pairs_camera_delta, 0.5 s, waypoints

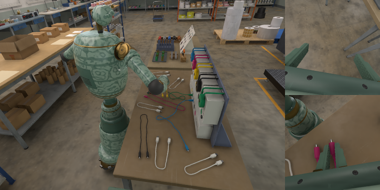R 58 -25 1373, -49 39 78, 61 -48 63, 13. L -379 -443 1742, 45 30 84, 77 34 -54, 110. Base. Camera 1674, -5 -81 -58

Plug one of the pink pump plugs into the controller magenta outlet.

R: position x=+26 y=-12 z=-51 rotation rx=+1.3 ry=+17.3 rz=+12.3 grip=-13 | L: position x=+0 y=+0 z=+0 | base forward=+0 left=+0 turn_left=+0.0
